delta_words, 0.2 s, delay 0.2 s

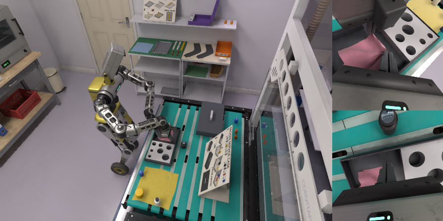R -13 1330 994, 30 95 -8, -24 0 -97, 2. L -103 1335 1023, 39 62 -68, -87 1 -50, 2. Base. Camera 1370, -3 71 70, 100 4 0

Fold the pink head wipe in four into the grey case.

R left 3 down 10 near 12 tipaway 0 open 16 L left 3 down 10 near 12 tipnear 1 cw 4 open 16 B500500500
